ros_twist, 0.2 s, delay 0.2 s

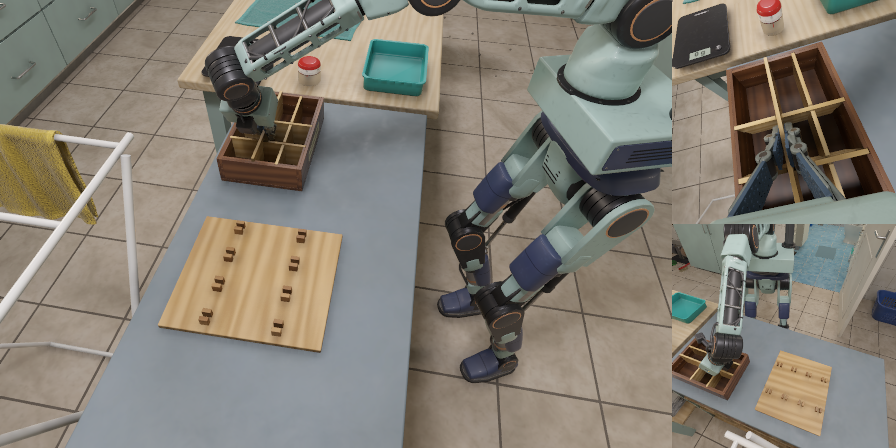R 657 -176 56, -19 -51 -84, -94 34 0, 5. Base. Camera 663 674 720, -13 -64 -76, -98 17 2

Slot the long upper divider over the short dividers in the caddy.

twist: {linear: {x: 0.000, y: 0.000, z: -0.018}, angular: {x: 0.00, y: 0.00, z: 0.00}}
gripper: {position: 0.000}
cmd_vel: {linear: {x: 0.000, y: 0.000}, angular: {z: 0.00}}
